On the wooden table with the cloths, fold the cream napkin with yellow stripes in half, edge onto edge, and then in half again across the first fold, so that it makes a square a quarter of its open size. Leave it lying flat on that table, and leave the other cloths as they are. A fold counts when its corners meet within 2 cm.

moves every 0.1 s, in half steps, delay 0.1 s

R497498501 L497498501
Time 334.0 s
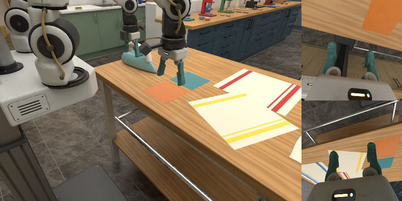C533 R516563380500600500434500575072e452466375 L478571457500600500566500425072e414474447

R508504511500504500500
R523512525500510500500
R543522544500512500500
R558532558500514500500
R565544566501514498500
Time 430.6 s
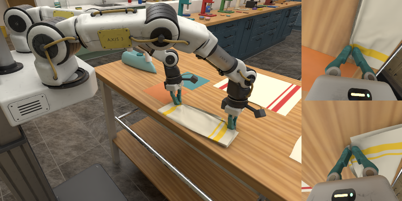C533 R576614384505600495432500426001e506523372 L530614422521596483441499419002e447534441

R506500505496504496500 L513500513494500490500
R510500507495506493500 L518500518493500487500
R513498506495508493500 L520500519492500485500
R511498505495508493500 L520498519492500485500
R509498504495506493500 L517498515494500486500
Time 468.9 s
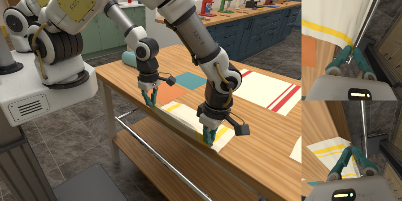C533 R543597349500600500427501431001e486490350 L501597395507599493431500427002e439501429

hold
R513492515 L511492514497502496500
R528488529498502499500 L526488529494504495500
R541486543 L542486541490506493500
R548490546498502499500 L548490546489506490500
R553496551498504499500 L555496552490506488500
R553504551 L555506552490506488500
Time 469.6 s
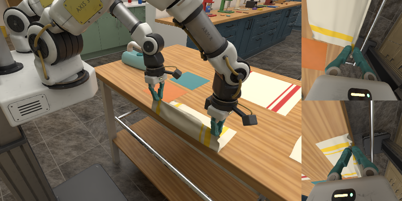C533 R551595357501600499427500432001e490493355 L509595402512598487429499430002e440503435

R552516548499502497500 L553516551489506490500
R548524544499502497500 L548524544489506490500
R538530537499504497500 L538530537491506491500
R528530529 L529530528493504492500
R521530521499502497500 L519530521493504492500
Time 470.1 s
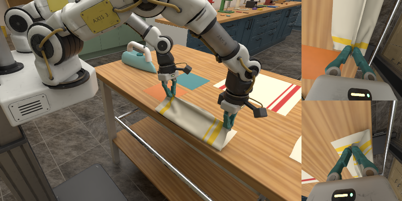C533 R564600369501600498424500434001e499503362 L522600414519596478425499434002e445514444

R515526514 L513526515495502493500
R505514507 L507516508
R499504502499500497500 L501504503
R497498501
hold
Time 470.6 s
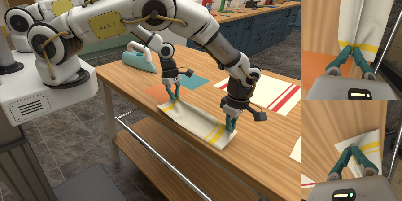C533 R568606372502600498424500435001e502510364 L526605417522594474424500435002e446521446

hold
hold
hold
hold
hold
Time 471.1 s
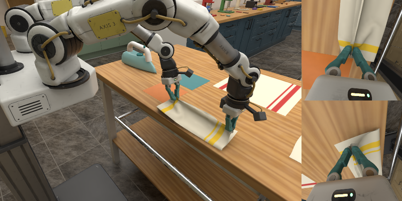C533 R568606372502600497424500435001e502510364 L526605417522594474424500435002e446520446

hold
hold
hold
hold
hold
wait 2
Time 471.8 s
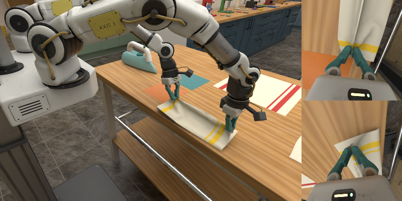C533 R568606372502600497424500435001e502510364 L526605417522594474424500435002e446520446

hold
hold
hold
hold
hold
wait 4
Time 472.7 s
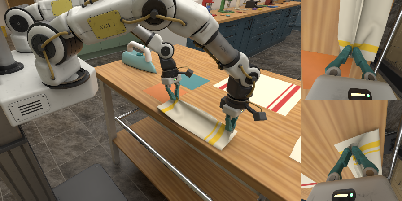C533 R568606372502600497424500435001e502510364 L526605417522594474424500435002e446520446

hold
hold
hold
hold
hold
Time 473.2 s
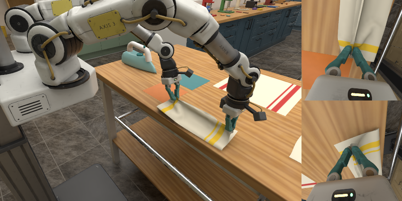C533 R568606372502600497424500435001e502510364 L526605417522594474424500435002e446520446

hold
hold
hold
hold
hold
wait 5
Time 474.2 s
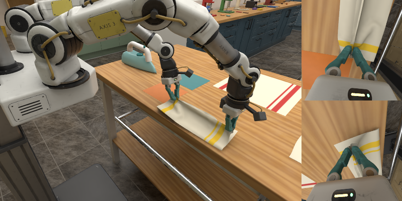C533 R568606372502600497424500435001e502510364 L526605417522594474424500435002e446520446

hold
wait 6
R504502509500496500500 L500504504503498504500
R513508515500494500500 L502512510508494506500
R515514519500492500500 L502518510510492507500
R513516515500494500500 L501518507510494507500
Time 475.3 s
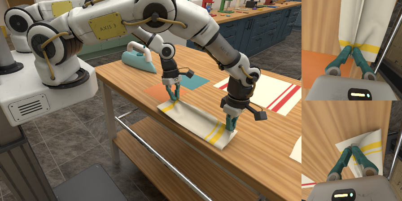C533 R570607374502600497425500434001e503512365 L527607418520595476425499434002e446523445

R507516513500494500500 L500516504506494505500
R504512509 L498512504505496503500
R500506504 L496506503
hold
hold
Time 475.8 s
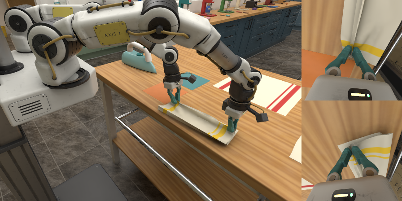C533 R572611377502600498428500431001e505517367 L528611419517597483428500431002e447529441

L496498500
hold
hold
hold
hold
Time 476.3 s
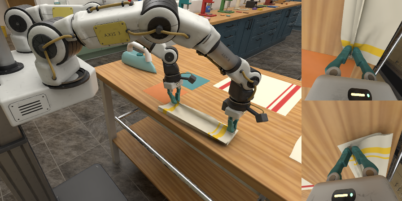C533 R572611377502600498428500431001e505517367 L528611419517597483428500431002e447529441

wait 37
R501500503500500500530 L497500501500500500518
R504500506
R502500505 L496500500
R497496501 L496496500
R496482500 L496482500
R496464500 L496466500
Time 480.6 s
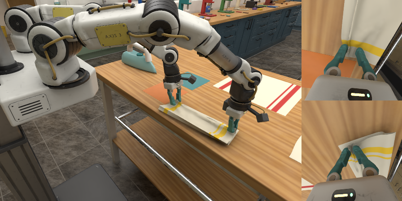C533 R573611377502600498428500431028e505518368 L528611419517597483428500431020e447528441

R496448500 L496448500
R496440500 L495440502
R497456501 L496456500
L496482500
hold
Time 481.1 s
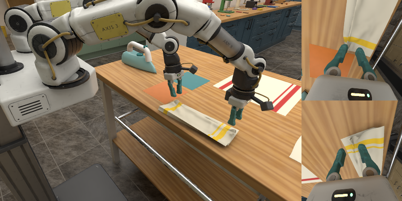C533 R573601377502600498428500431031e503511367 L527600420517597483428500431020e446521442

R498498499
R495498497501500498468
R486506488506496496500
R479514479511494496500
R479522479510494498500
